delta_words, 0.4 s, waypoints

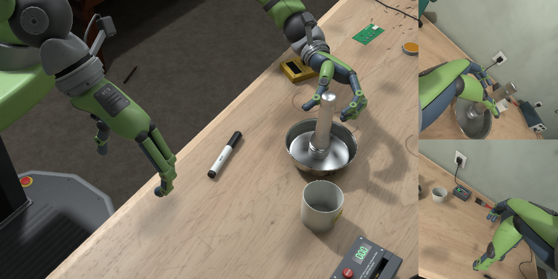R -124 623 527, -2 100 0, 80 1 -60, 104, tips 15 -19 143, 23 100 144, 6 100 144. L 225 788 815, -33 16 -93, -94 0 33, 61, tips 15 -3 145, 24 -79 144, 6 -79 144. Camera 904, -1 73 68, 100 2 0

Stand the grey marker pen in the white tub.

R right 54 down 48 away 97 ccw 3 tipleft 3 close 29t500513501i500481500m500481500 L right 24 up 67 away 69 tipaway 0 open 8t500505499i500496500m500496500
